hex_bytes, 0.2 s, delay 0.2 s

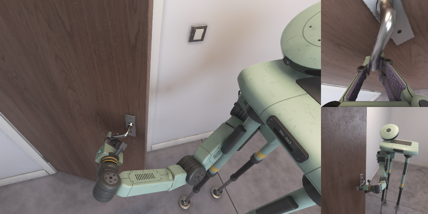R -152 678 393, -14 39 91, 74 65 -16, 15. Camera 1638, 6 76 65, 100 -8 0

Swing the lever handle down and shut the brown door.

90280799C87A7837B4FFF
